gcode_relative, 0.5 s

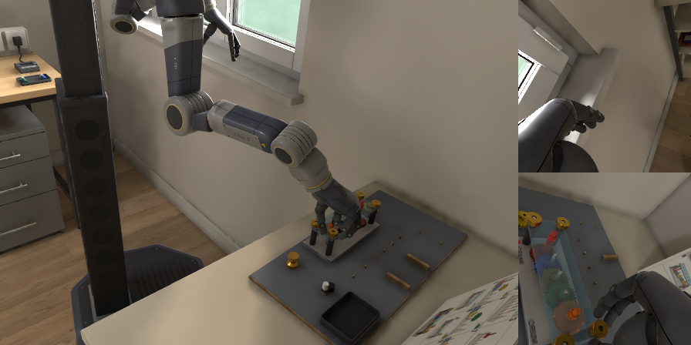R 322 -567 92, -1 1 -100, 90 -44 -1, 23, tips 15 28 124, 24 65 126, 6 65 126, -10 42 57, -22 41 52. L 315 177 253, -16 6 -98, -92 34 17, 96, tips 15 12 123, 21 -106 124, 4 -106 125, -13 -107 122, -28 -104 102. Base. Camera -163 -1141 671, 39 76 -53, 91 -41 8

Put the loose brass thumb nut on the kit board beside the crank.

T1 G91 G1 X0.2 Y-1.1 Z0.9 A-0.4 B-0.4 C-48.7 S23.4
T1 M100 (index) 0.0 0.0 -1.1
T1 M100 (middle) 0.0 -0.1 -1.2
T1 M100 (ring) 0.1 -1.6 7.5
T1 M100 (little) 0.1 -1.0 5.5
T2 G91 G1 X0.0 Y0.4 Z-0.1
